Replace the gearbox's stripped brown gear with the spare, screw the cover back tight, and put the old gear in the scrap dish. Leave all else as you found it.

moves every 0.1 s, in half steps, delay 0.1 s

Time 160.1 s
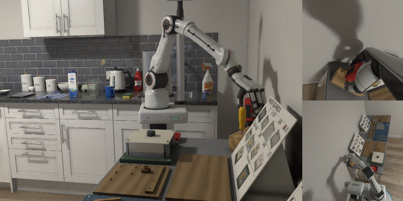C510 R616573606500600500572500431058t522521677i529604678m506596678r483595673l461624656e528465697

Rt500506500i500494500r500495500
Rt500506500i500494500r500495500
Rt500506500i500494500r499495500
Rt500506500i500494500r499495500
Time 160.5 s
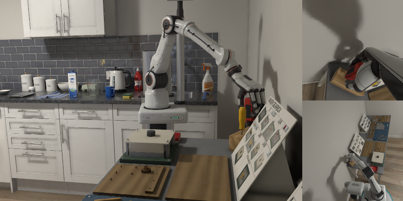C510 R615573606499600500572500431047t522528677i529596678m506597678r483589673l461624656e528465697

Rt500506500i500499500r500495500
Rt500506499r500495500
Rt500506499r500495500
Rt500509498i500492498m500497499r500505500l500504499
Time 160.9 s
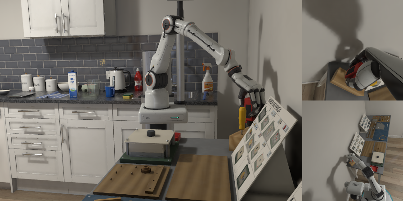C510 R615573606500600500572500431040t522535677i529596679m506597678r482583673l461624656e528465697

Rt501523494i500484496m500493498
Rt503536488i499477493m500489496l500502499
Rt504540486i499476492m500488496
R498484502l500498501
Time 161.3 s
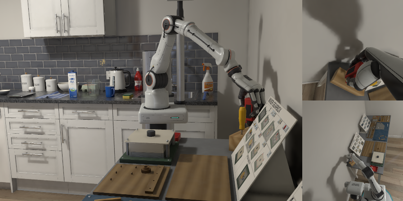C510 R615574606500600500572500431036t521538676i530594678m506596678r482589673l461626655e528465697

R498462502t504538487i499475492l500498501
R498434502
R498414502l501499500
R488406501l501502499
